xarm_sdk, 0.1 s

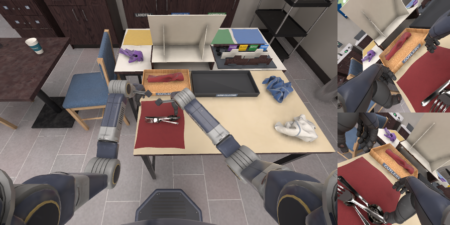R 575 -32 56, 0 0 -100, 99 13 0, 69, tips 15 6 124, 21 90 126, 4 91 125, -12 88 121, -27 90 109. L 602 151 84, 0 0 -100, -98 19 0, 38, tips 15 -20 125, 21 -74 125, 4 -74 125, -13 -74 122, -27 -77 109. Base. Head 0 56. Camera 105 0 706, 56 0 -83, 0 -100 0
right.set_servo_cartesian([575.2, -32.5, 55.6, -179.8, 0.2, 97.7])
right.set_gripper_position(613)
right.move_thumb(15.3, 6.1, 124.5)
right.move_index(21.0, 90.0, 125.7)
right.move_middle(4.3, 90.7, 125.4)
right.move_ring(-12.3, 88.0, 121.2)
right.move_little(-27.4, 90.0, 108.8)
left.set_servo_cartesian([602.4, 151.1, 83.9, -179.8, 0.2, -101.0])
left.set_gripper_position(341)
left.move_thumb(14.7, -20.2, 124.6)
left.move_index(21.0, -73.5, 125.2)
left.move_middle(3.9, -73.8, 125.4)
left.move_ring(-12.7, -74.3, 121.8)
left.move_little(-27.2, -76.6, 109.3)
base.move(0.0, 0.0, 0.0)
head.move(0.0, 56.1)

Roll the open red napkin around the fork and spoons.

right.set_servo_cartesian([589.3, -40.2, 60.8, -179.9, -0.3, 99.7])
right.set_gripper_position(553)
right.move_thumb(15.3, 10.1, 124.5)
right.move_index(21.0, 86.0, 125.7)
right.move_middle(4.3, 85.7, 125.4)
right.move_ring(-12.3, 83.0, 121.2)
right.move_little(-27.4, 84.0, 108.8)
left.set_servo_cartesian([606.6, 148.2, 76.1, -179.7, 0.3, -101.0])
left.set_gripper_position(345)
left.move_thumb(15.0, -20.9, 124.6)
left.move_index(21.0, -74.3, 125.2)
left.move_middle(3.8, -73.3, 125.5)
left.move_ring(-12.7, -73.7, 121.8)
left.move_little(-27.3, -76.8, 109.3)
